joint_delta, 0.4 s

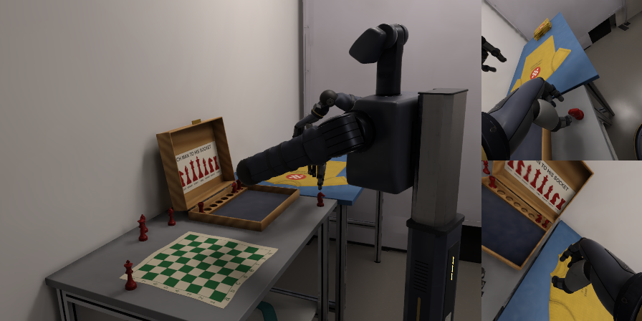R joints 73 59 -62 113 68 -74 32, 542 -224 223, -1 1 -100, 94 34 0, 22, tips 15 21 124, 15 73 125, 6 43 74, -10 40 66, -21 39 59. L joints 65 13 -85 113 43 -66 38, 388 -135 92, 2 -5 -100, -47 88 -5, 21, tips 15 -22 125, 15 -72 125, 7 -43 74, -10 -40 66, -21 -39 60. Torso joints 682. Base. Camera -555 1191 608, 71 -67 -24, -69 -72 -4

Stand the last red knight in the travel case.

Rt500500500i500499500m500500500r500500500l500500500 L467507476474473544474492t501493499i501505499m499499500r500500500l500500500 B500500500
